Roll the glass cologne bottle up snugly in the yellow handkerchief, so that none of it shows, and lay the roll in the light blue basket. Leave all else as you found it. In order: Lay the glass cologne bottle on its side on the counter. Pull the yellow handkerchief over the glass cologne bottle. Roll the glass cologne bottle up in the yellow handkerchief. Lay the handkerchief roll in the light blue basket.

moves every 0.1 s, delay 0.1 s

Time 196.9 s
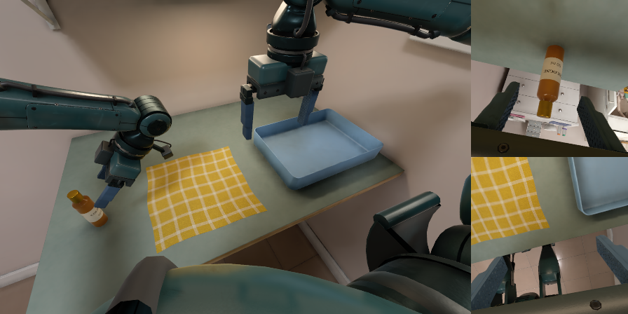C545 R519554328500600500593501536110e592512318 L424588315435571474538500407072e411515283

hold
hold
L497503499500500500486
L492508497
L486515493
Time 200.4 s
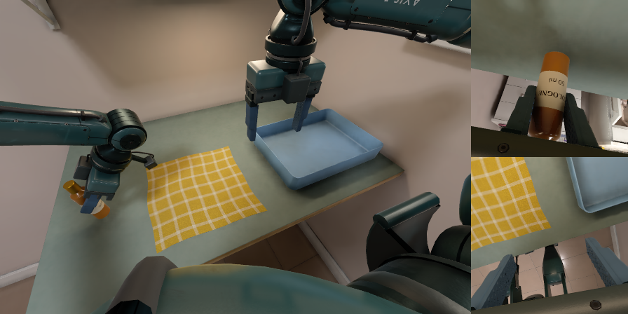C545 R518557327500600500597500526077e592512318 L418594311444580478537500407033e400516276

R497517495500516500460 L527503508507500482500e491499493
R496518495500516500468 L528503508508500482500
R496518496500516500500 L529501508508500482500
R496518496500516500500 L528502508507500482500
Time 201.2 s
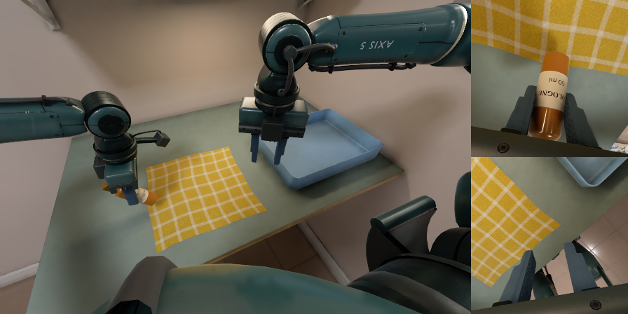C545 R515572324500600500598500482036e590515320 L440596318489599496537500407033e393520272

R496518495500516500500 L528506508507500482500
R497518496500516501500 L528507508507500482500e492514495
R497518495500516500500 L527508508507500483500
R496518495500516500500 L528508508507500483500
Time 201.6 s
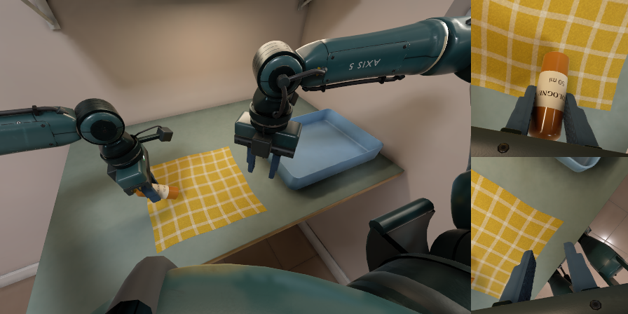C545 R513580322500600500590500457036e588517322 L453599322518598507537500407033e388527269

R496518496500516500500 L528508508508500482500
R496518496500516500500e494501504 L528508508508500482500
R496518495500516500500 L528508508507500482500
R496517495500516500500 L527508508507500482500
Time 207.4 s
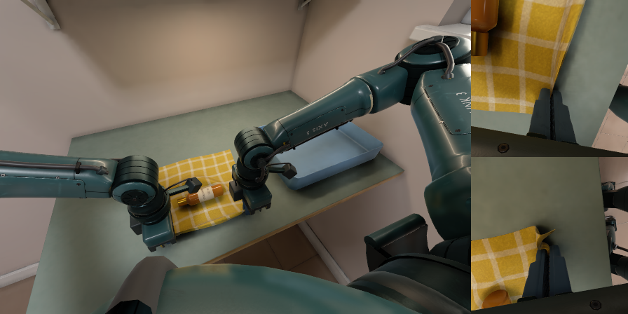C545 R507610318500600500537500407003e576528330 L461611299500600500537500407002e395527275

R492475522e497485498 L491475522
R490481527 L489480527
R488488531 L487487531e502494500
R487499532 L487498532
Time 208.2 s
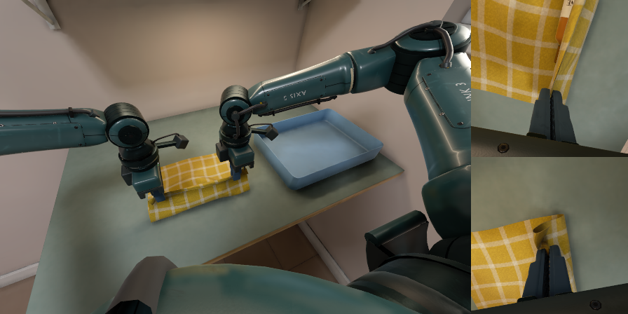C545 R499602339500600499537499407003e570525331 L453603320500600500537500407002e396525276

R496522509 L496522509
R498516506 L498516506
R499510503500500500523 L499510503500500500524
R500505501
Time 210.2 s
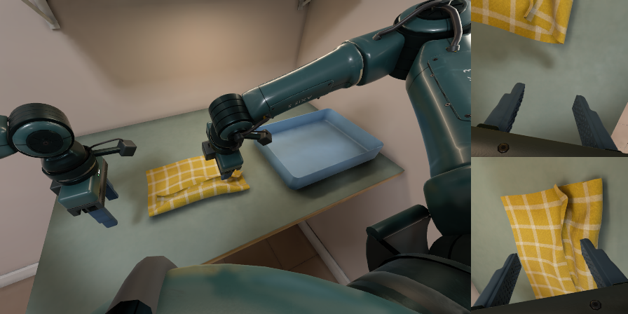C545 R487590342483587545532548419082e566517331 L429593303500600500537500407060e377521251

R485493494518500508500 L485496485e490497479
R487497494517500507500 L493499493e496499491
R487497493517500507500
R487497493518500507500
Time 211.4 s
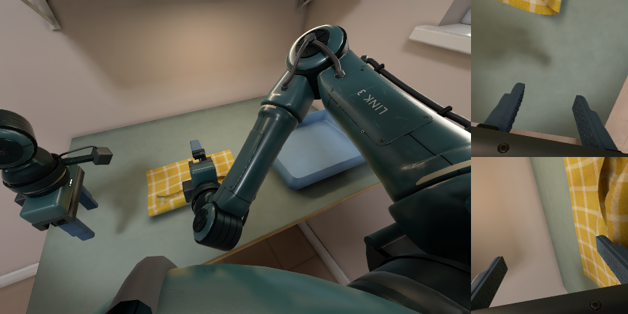C545 R477586338473527592510596474109e532526332 L424592299500600500537500407060e374520246

R501499500508502502500e480501493
hold
R500499501501501500500
hold
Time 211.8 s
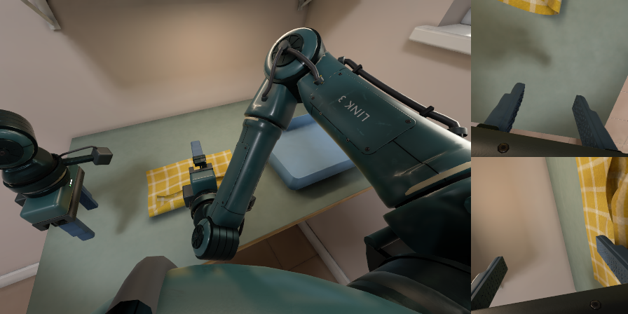C545 R477586338475517595506599484109e523526329 L424593299500600500537500407060e374520246

hold
R500503501e498499499
R499505502e494498497
R498508505
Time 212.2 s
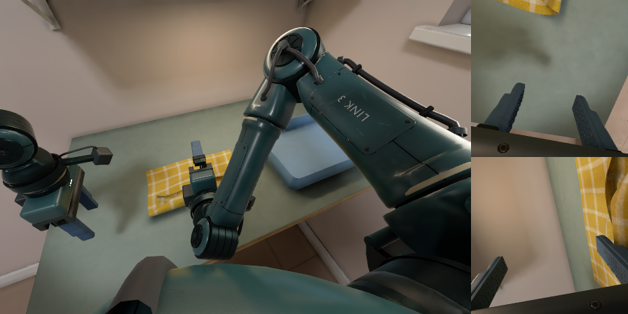C545 R477587338476517595506599484109e523526329 L424592299500600500537500407060e374520246

R496510509
R493510517 L500500500
R490510525
R487511532
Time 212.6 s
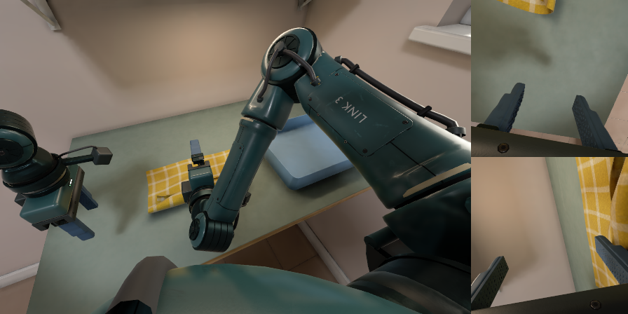C545 R474589345476515596506599486106e523526329 L424592300500600500537500407060e374521246

R485512536
R484513537
R485513538
R485513539e498504500
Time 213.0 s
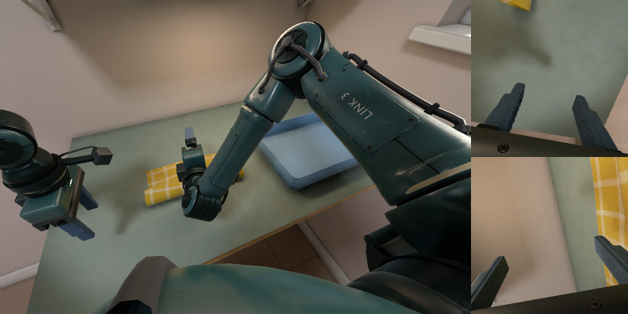C545 R468590359476517596506599485106e525525330 L424592300500600500537500407060e374521246

R485513538e495505499
R486511535e494507499
R487509532e494508499
R489504524e494507499
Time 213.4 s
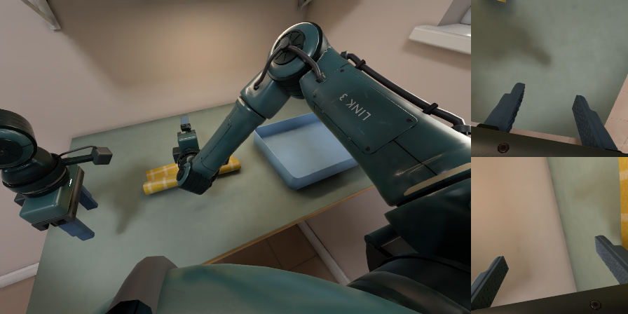C545 R462591375476519595507598482108e524525330 L424592299500600500537500407060e374521246

R493498515
R500492499
R507488484
R513489468
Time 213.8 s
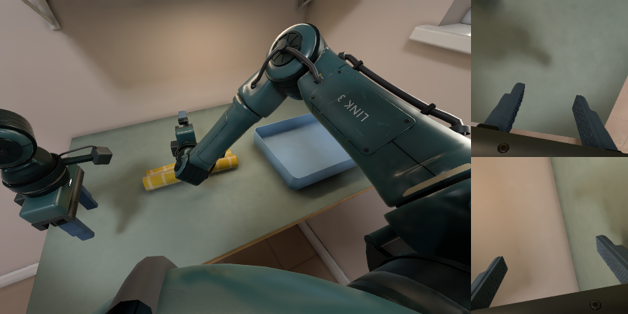C545 R461590378476518595507598483109e523525329 L424592299500600500537500407060e374520246

R517491458
R517495460
R514500469
R507506484
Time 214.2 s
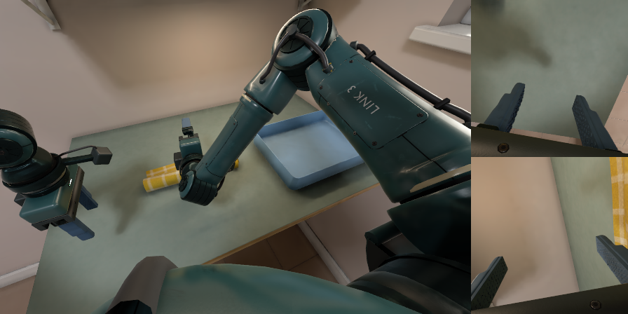C545 R467587362475517595506598484109e525521329 L424592299500600500537500407060e374520246

R500510499
R494510514e495504499
R490512525
R486513533
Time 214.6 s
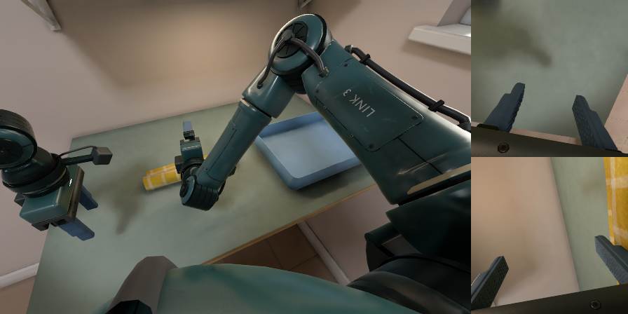C545 R466588364476515596505599485107e524522329 L424592300500600500537500407060e374520246

R485514537
R484514538
R484514538
R484514537
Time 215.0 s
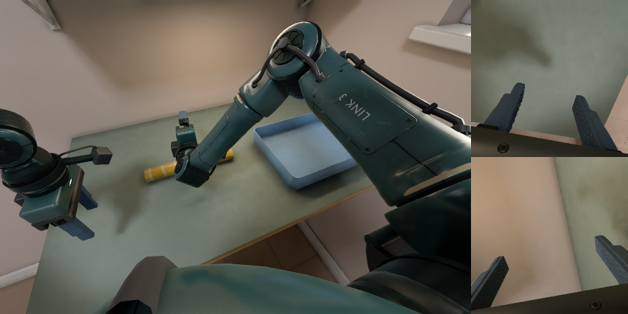C545 R460590382476517596506599484107e523526330 L424592299500600500537500407060e374520246

R484513537
R484512534
R486509531e488518497
R489504523501499500500e491511497
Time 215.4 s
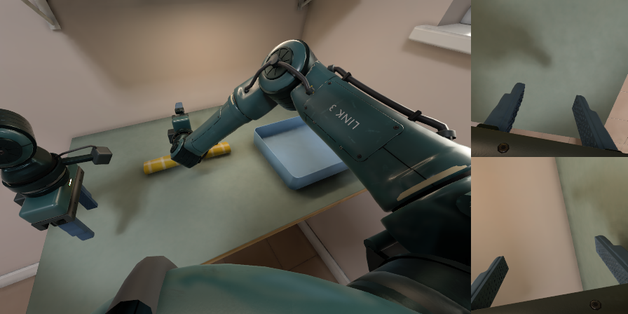C545 R454591395476519595507598482107e521530329 L424592299500600500537500407060e374520246

R493498514500499500500e496502498
R498493503497498499500
R501489494493497498500e512484504
R503492486488496497500e522481506
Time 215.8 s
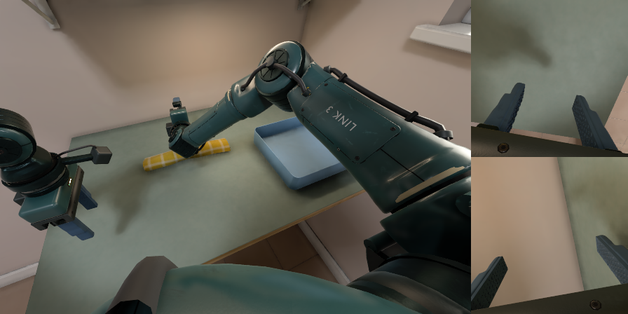C545 R452590399474523594509597479109e520530328 L424592299500600500537500407060e374520246

R505494481484495496500e528481507
R505496478483494495500e528482505
R505496478482495495500e526486504
R506500480482497494500e518488502
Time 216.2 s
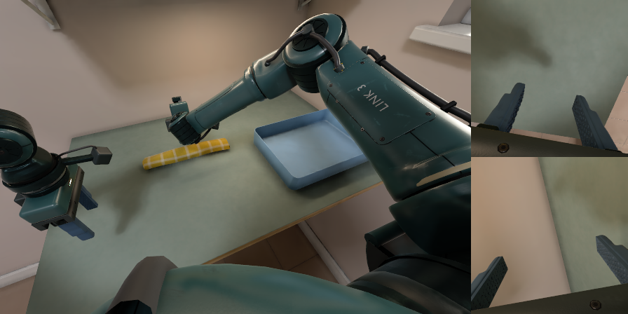C545 R454587390470548582518588455109e533521331 L424592299500600500537500407060e374520246

R506502483482499494500e513492501
R506505485482499493500e509497501
R506506486482500492500e506497500
R507505486482500492500
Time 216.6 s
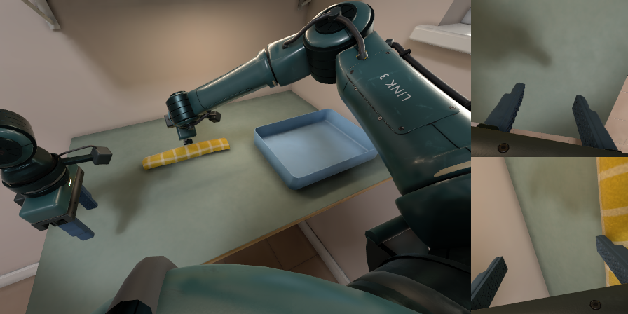C545 R457589384473568568525573437109e537519332 L424592299500600500537500407060e374520246

R506506484482500493462
R506507486482500493500
R505509487482500492500
R504511489482500492500
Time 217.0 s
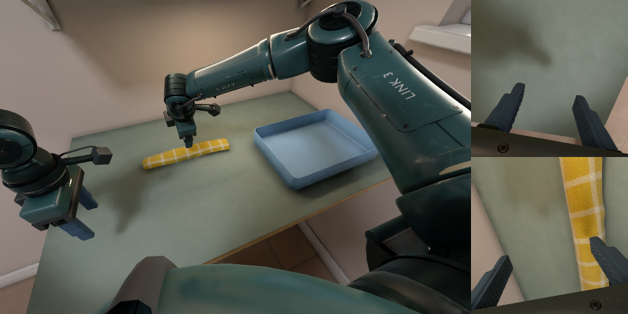C545 R459591377481586547532551420091e537519332 L424592299500600500537500407060e374520246

R504512491482500493500
R504513492482500493500
R503512493482500492500
R503512493482500492500
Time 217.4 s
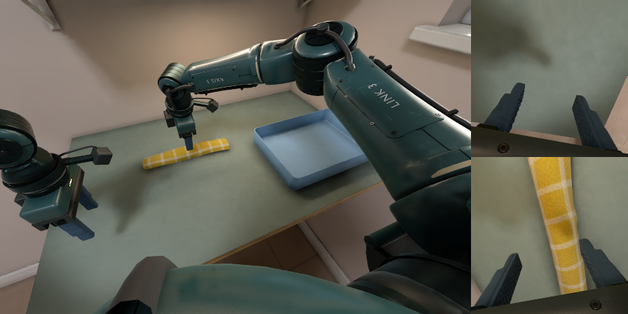C545 R461597373492598519536521409071e531526332 L424592299500600500537500407060e374520246

R502511493484500493500
R502508495488500495500
R501505497493500497500
R501502499497500498500
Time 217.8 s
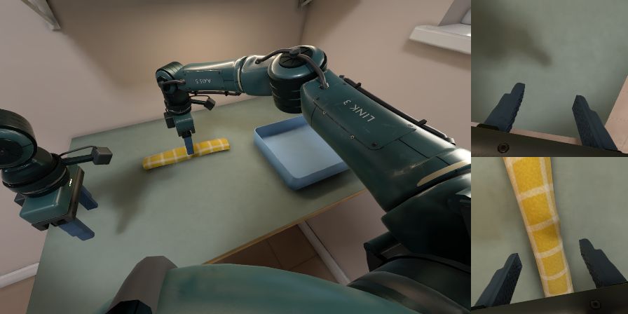C545 R462600371499600502537502407071e524532330 L424592299500600500537500407060e374520246

hold
hold
R500500500
R500500500500501500488
R500503501
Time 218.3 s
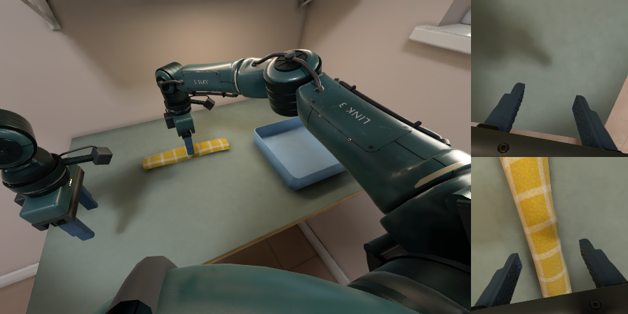C545 R462601371500600500537500407071e523533330 L424592299500600500537500407060e374520246

R499507503
R498513504
R498518504
R499521503
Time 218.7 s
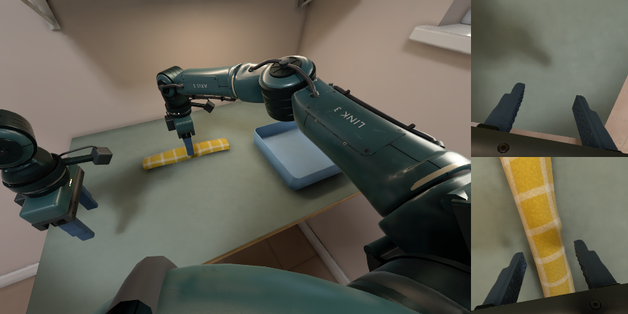C545 R461606372500600500536500407059e520536329 L424592299500600500537500407060e374520246

R499520502
R499514501
R500509501
hold
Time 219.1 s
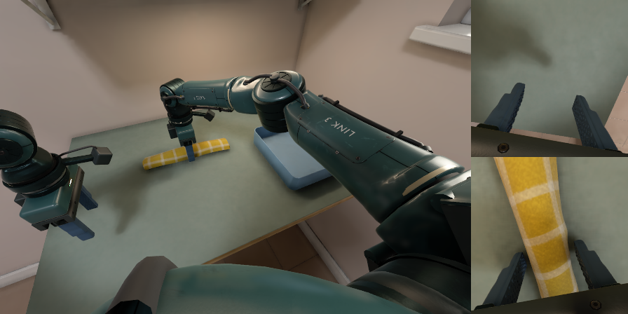C545 R461612372501600500536500407059e519540328 L424592299500600500537500407060e374520246

hold
hold
R500500500500500501460
R500500500500500501460
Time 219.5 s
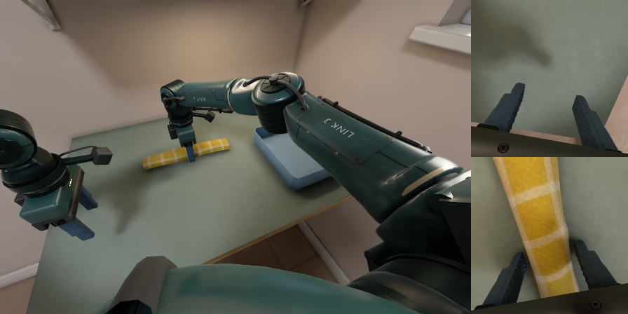C545 R461612373500600500536500407059e518541328 L424592299500600500537500407060e374520246

R500500500500500500460
R500500500500500500460
R500500500500500500490
R500500500500500500490
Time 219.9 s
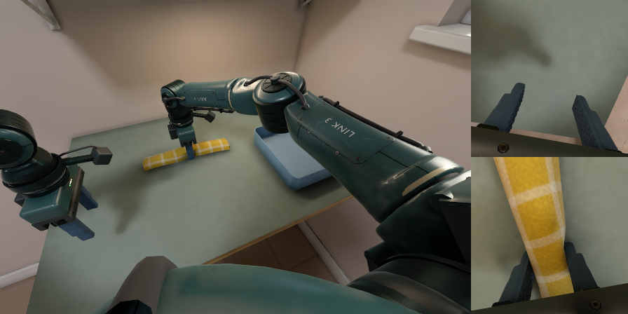C545 R461612373500600500536500407036e519541328 L424592299500600500537500407060e374520246

R500497500500500500490
R500493500
R500485500
R500476500
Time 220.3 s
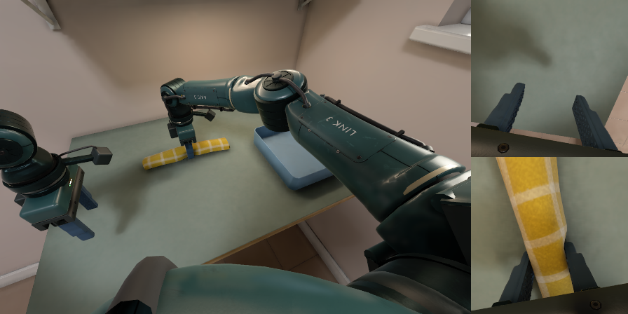C545 R461611373500600500536500407036e519540328 L424592299500600500537500407060e374520246

R500474500
R500480500
R500489500
R500495500
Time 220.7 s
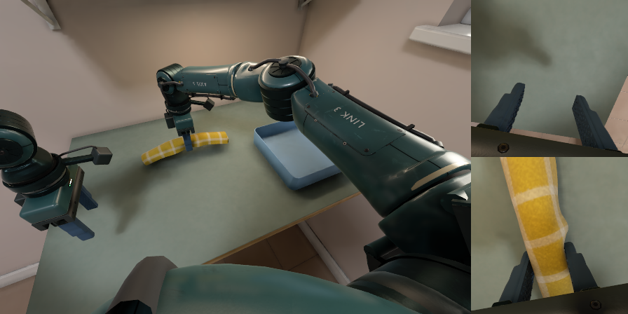C545 R461602373500600500536500407036e521535329 L424592299500600500537500407060e374520246

hold
hold
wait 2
R505495501
R511488501
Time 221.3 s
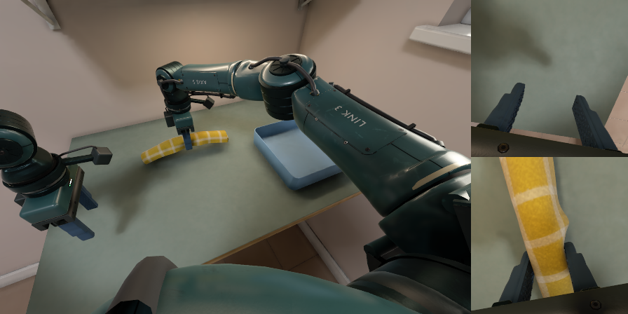C545 R461601373500600500536500407036e521534329 L424592299500600500537500407060e374520246

R521477502
R530470502
R538470503
R543477503
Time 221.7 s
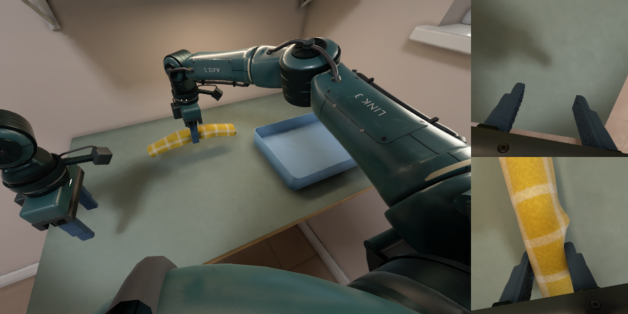C545 R469593373499600500536501407036e531528332 L424592299500600500537500407060e374520246

R548486503
R552494503499499499500e547489500
R554498504
R554499504
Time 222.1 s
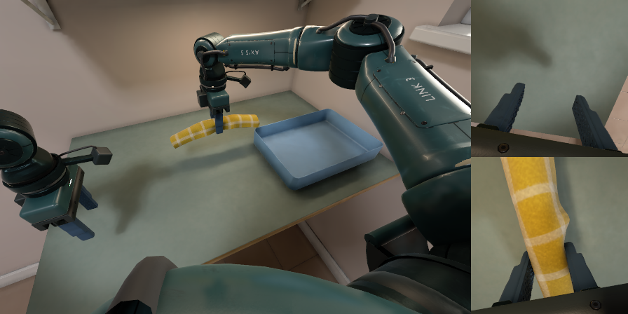C545 R489586374500600500537500407036e551522333 L424592299500600500537500407060e374520246

R554500504
R554499504500499500500
R554499504
R553499504
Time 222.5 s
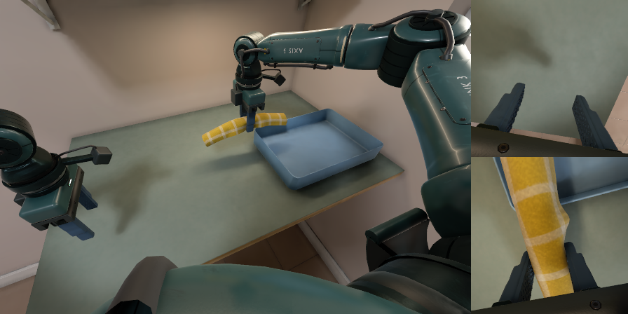C545 R512586376500600500538500407036e570521331 L424592299500600500537500407060e374520246

R553500504e536499485
R553499504500499499500e533499484
R554499504
R554499504
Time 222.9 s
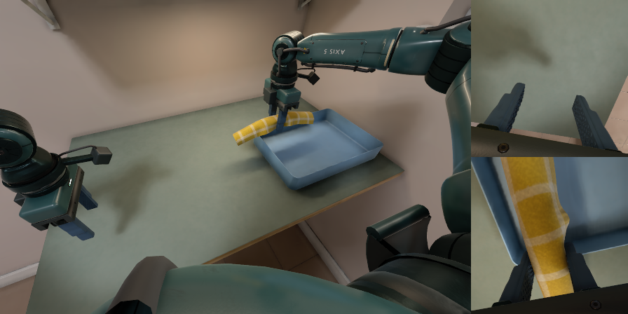C545 R534586377500600500539500408036e586521324 L424592299500600500537500407060e374520246

R554500504
R552501504
R545507504500499500500
R537516503
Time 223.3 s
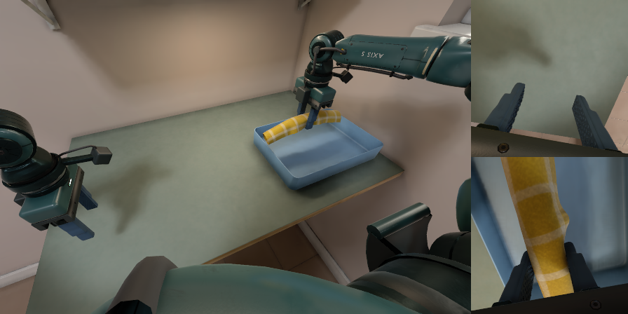C545 R557586379500600500539500408036e598525317 L424592299500600500537500407060e374520246

R525527502
R514535501
R507537500
R502535500e497506503
